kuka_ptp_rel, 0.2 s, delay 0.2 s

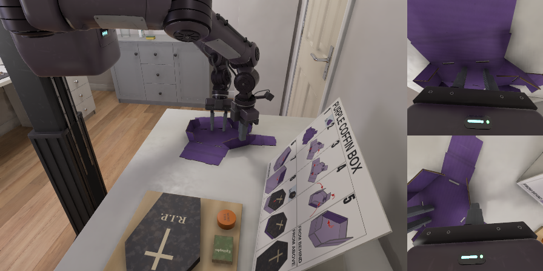R joints 88 3 -122 63 -60 12 -46, 541 -36 857, 0 -1 -100, 33 -94 1, 0. L joints 70 39 -104 83 -47 11 33, 466 94 818, -8 -47 -88, 98 -18 0, 38. Torso joints 793. Base. Camera 388 -748 1320, 2 84 -54, 100 -3 -2

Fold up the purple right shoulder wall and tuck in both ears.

R: PTP_REL {A1 -1.56, A2 -2.23, A3 -0.19, A4 -2.01, A5 0.36, A6 -0.41, A7 0.60}
R: GRIP(0.1)
L: GRIP(37.7)
